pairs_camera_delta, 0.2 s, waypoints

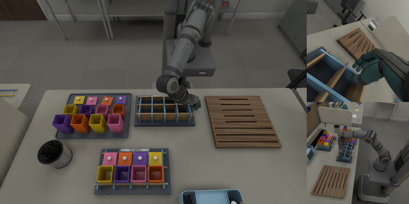R 165 25 727, 6 54 84, 100 -4 -4, 17, tips 13 25 105, 20 54 105, 5 54 105. Base. Camera 694, -1 -55 -83

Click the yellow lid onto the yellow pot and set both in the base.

position x=+0 y=-23 z=-35 rotation rx=-0.3 ry=-1.3 rz=+0.8 grip=+1 thumb thumb_x=+0 thumb_y=+0 thumb_z=+0 index index_x=+0 index_y=+0 index_z=+0 middle middle_x=+0 middle_y=+0 middle_z=+0 | base forward=+0 left=+0 turn_left=+0.0
